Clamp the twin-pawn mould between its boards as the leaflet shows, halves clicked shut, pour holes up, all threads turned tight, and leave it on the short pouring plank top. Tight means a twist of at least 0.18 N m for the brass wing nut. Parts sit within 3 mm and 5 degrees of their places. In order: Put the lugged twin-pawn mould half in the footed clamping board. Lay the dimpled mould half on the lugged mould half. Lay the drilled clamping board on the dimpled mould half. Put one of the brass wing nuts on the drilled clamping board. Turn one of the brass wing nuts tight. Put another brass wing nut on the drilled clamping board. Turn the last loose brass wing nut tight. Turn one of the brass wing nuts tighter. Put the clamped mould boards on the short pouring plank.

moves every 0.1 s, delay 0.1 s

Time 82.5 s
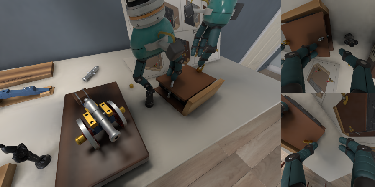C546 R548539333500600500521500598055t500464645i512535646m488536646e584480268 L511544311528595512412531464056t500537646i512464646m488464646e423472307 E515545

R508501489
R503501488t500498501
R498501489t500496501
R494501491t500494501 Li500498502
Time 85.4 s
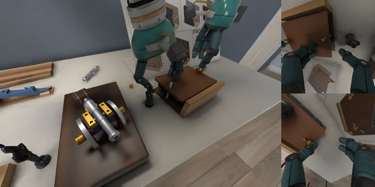C546 R549540330499600500522500598054t500465645i512535646m488536646e586481267 L512544311529595513412531464059t500537646i512460647m488462646e423472307 E515545

R500503488t500497501 Li500510499
R495503488t500494501 Li500511499m500506502
R490503490t500490502 Li500511499
R485503493t500486502 L496517499i500511499
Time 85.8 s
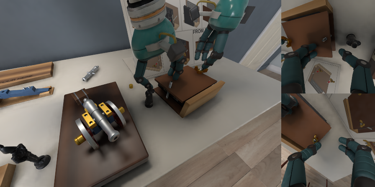C546 R549539326500600501522499598044t500474643i512535646m488536646e590481264 L512544311529595513412532464057t500537646i512462647m488463646e423472307 E515545

R483503495t500481503 Li500511499m500505502
Rt500478503 L495516498
Rt500475503
R488503498t500473503 Lm500500503
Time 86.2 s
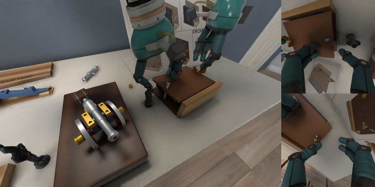C546 R547539325501600500521499598045t500474643i512535646m488536646e589482264 L511543311529595513412531464053t500537646i512467646m488468646e422472307 E515545

Rt500472503 L497516499i500506500m500499503
Rt500471502 Li500505500m500498503
Rt500469501 L496515499i500504500m500497503
Rt500469500 Li500502500m500495503
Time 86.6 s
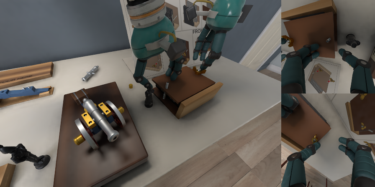C546 R547539325501600501521499598049t500470644i512535646m488536646e589481264 L511543311528595513412531464051t500537646i512469646m488469646e422472307 E515545

Rt500470500 Li500500501m500493503
Rt500472500 L498515500m500492503
Rt500482499 Li500497502m500492503
Rt500496499 Li500497502m500492503
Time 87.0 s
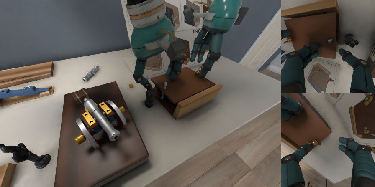C546 R544540324499600500521501598077t500441645i512536646m488536646e589482265 L511543311528595512412531464052t500537646i512469645m488467646e423472307 E515545

Rt500517501 Li500497502
Rt500522501 Li500496502m500492503
Rt500523500 Li500495503
Rt500518499 Li500494503m500492503
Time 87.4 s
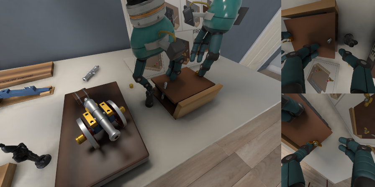C546 R544540324499600500521500598066t500452646i512536646m488536646e589482265 L511543311528595512412530464053t500537646i512468646m488466647e423472307 E515545

Rt500516499 Li500493503m500493502
Rt500516499
Rt500515498 L500515500i500492503m500499500
Rt500514498 L500516500i500491503m500501499
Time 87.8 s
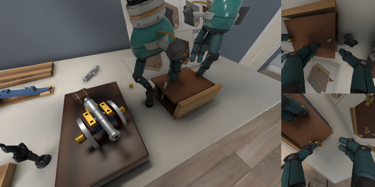C546 R544539323499600499521501598059t500460646i512536646m488536646e589482265 L511543311528595512412530463057t500537646i512468645m488458649e423472307 E515545

Rt500514498 Li500490504m500502499
Li500490504m500504499
Rt500514498 Li500489504m500504499
Lm500505499
R501503504 Li500488504m500505498
R501502500t500512499 Lm500506499
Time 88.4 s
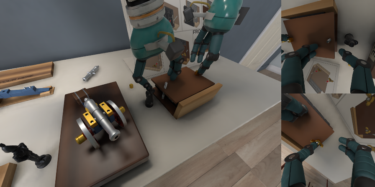C546 R544540323499600499521501598056t500463645i512536646m488536646e589482265 L511544311528595512412530463058t500537646i512464646m488460647e423472307 E515545

R502502497 Lm500506499
R503503496 Li500494503m500507499
R503503496t500506499 L499515500
Rt500503499 L499516500i500497503m500508500
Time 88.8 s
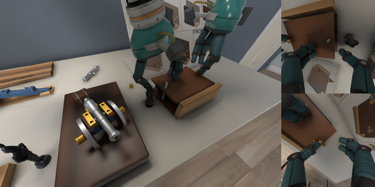C546 R544540321499600500521501598048t500470645i512536646m488536646e591483263 L511544311528595512412531464060t500537646i512459647m488461646e423472307 E515545

Rt500499500 Li500498502m500508500
Rt500497500 Li500499502
Rt500495501 Li500500502m500509500
Rt500494501 Li500501502
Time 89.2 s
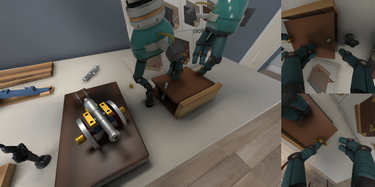C546 R545540321499600500521500598048t500471644i512536646m488536646e592483263 L511544311529595512412531464059t500537646i512459647m488461646e422472307 E515545

Rt500494501 Li500502502m500510500
Rt500495500 Li500502502
Rt500496500 Li500503502m500510500
R501502502 L498516499i500503501m500510500
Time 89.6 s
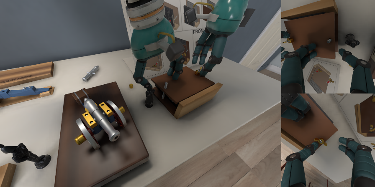C546 R545540321499600500521500598054t500465645i512536646m488536646e592483263 L511544311529595512412531464058t500537646i512460647m488462646e422472307 E515545

Li500504501m500510500
R501502502 Li500504501m500510500
Li500505501m500510500
Lm500510500
Li500505500
R498500501 Li500506500
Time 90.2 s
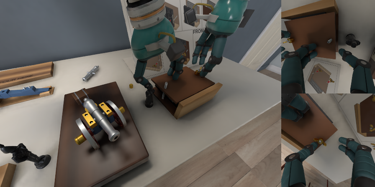C546 R545540321499600500521500598056t500463645i512536646m488536646e591483263 L512544311529595512412531464058t500537646i512461647m488463646e423472307 E515545

R494499501500500499500 Lm500510500
R491499503 Li500506501
R490501506 Li500507501m500510501
R491501509
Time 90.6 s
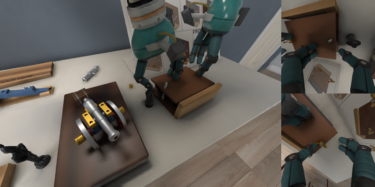C546 R542540321500600500521500598056t500463645i512536646m488536646e590483264 L512544311529595512412531464057t500537646i512462647m488464646e423472307 E515545

R492501511 Li500507500
R495501513t500501500 Li500507500
R499501514t500502500e491494506 Li500508500
R503501513t500503500
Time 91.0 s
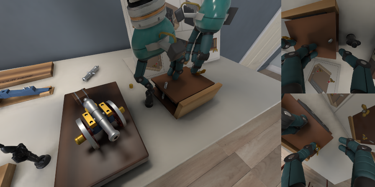C546 R540540326500600500521500598058t500460645i512536646m488536646e585482267 L512544311529595513412532464057t500537646i512462647m488464646e423472307 E515545

R507500512t500504500
R511501509t500505500
R512501507 Li500509500
R514502503t500505500 Li500509499m500509501
